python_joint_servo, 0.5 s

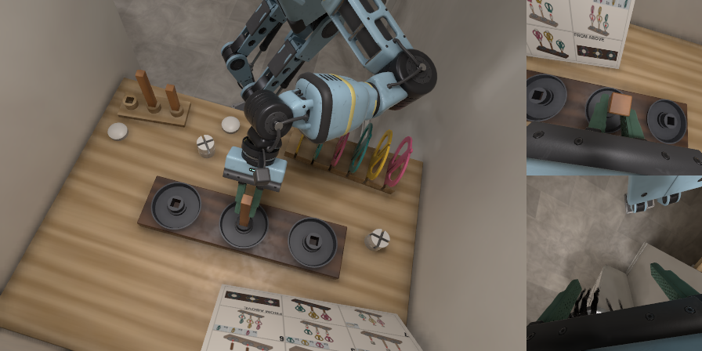R joints 47 115 21 135 -44 99 -131, 255 -338 399, 0 0 -100, 0 100 0, 110. L joints -22 66 55 117 47 -79 -122, 374 655 174, 38 46 -80, 78 -63 1, 19. Torso joints 395. Base. Camera 464 832 834, -21 -32 -92, -91 41 7
right.servo_j([0.823, 2.001, 0.366, 2.349, -0.763, 1.735, -2.286])
right.gripper.move(0.110)
left.servo_j([-0.387, 1.144, 0.961, 2.043, 0.814, -1.375, -2.125])
left.gripper.move(0.019)
torso.move(0.395)
base.move(0.000, 0.000, 0.000)

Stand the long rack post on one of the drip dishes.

right.servo_j([0.818, 2.006, 0.369, 2.348, -0.761, 1.731, -2.286])
left.servo_j([-0.389, 1.145, 0.952, 2.038, 0.811, -1.370, -2.125])
left.gripper.move(0.000)
